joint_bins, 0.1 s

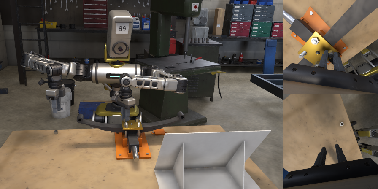R joints 132 63 -120 114 -71 90 145, 384 -285 183, 0 0 -100, -99 16 0, 30. L joints 94 28 -84 110 -84 97 -150, 378 65 138, -1 1 -100, -79 -61 0, 18. Torso joints 388. Base. Camera 1661 92 720, -94 4 -33, 3 100 3

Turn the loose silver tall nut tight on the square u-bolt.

128 128 128 128 128 128 128 70 128 128 128 128 128 128 119 0 128 128 128 128
